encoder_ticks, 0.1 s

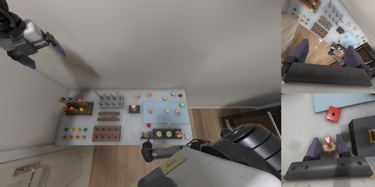R joints -15 10 -63 85 -52 -79 -71, 173 -62 22, 58 -33 -74, -50 -87 0, 42. L joints 107 26 -92 79 -76 98 -127, 593 134 637, 0 0 -100, 0 -100 0, 94. Torso joints 742. Base. Head -30 69. Camera 208 -28 925, 31 -18 -93, -50 -86 0
1882,2167,1330,3013,1460,1152,1237,42,3260,2348,998,2944,1179,3161,604,94,742,0,0,2048,1705,2830

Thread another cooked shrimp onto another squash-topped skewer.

1882,2167,1330,3013,1460,1152,1237,39,3260,2348,998,2944,1179,3161,604,94,742,0,0,2048,1705,2830
